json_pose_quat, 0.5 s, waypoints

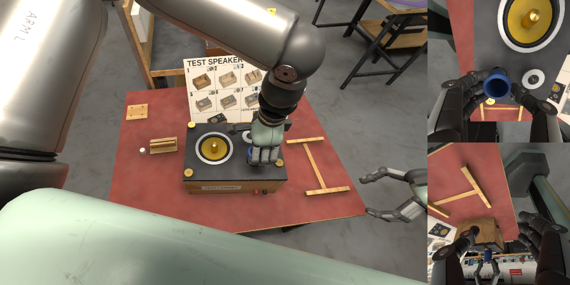R 363 -371 963, -6 57 -82, -99 -11 0, 70, tips 0 -45 145, 23 44 147, 0 43 147, -23 43 147. L 406 -46 1008, -1 1 -100, 96 28 0, 44, tips 0 29 144, 23 -24 145, 0 -33 147, -23 -24 145. Base. Camera 122 13 1472, 52 12 -85, 23 -97 0
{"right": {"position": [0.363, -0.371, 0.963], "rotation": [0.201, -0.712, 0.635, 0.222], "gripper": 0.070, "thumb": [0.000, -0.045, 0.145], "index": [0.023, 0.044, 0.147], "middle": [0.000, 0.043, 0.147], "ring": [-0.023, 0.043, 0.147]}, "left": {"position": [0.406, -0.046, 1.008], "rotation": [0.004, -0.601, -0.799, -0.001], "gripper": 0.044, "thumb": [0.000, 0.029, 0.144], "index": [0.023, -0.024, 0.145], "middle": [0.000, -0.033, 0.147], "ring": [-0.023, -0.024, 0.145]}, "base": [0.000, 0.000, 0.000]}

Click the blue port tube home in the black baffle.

{"right": {"gripper": 0.071, "index": [0.023, 0.043, 0.147], "ring": [-0.023, 0.044, 0.147]}, "left": {"position": [0.410, -0.044, 1.004], "rotation": [0.005, -0.604, -0.797, -0.004], "gripper": 0.029, "thumb": [0.000, 0.004, 0.136], "index": [0.023, -0.014, 0.142], "middle": [0.000, -0.011, 0.142], "ring": [-0.023, -0.013, 0.143]}}
